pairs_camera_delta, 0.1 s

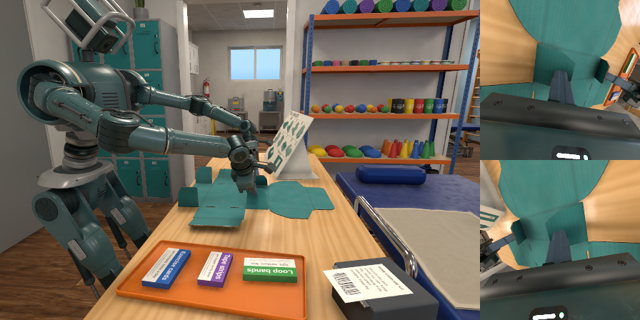R 46 103 928, 27 64 72, -8 76 -65, 0. L 65 56 1112, 16 92 -37, -10 -36 -93, 0. Base. Camera 386, -1 -97 -25

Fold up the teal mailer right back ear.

R: position x=+2 y=+14 z=+19 rotation rx=+0.1 ry=+0.0 rz=-0.1 grip=+1 | L: position x=-1 y=+22 z=-10 rotation rx=+0.1 ry=+0.0 rz=+0.0 | base forward=+0 left=+0 turn_left=+0.0
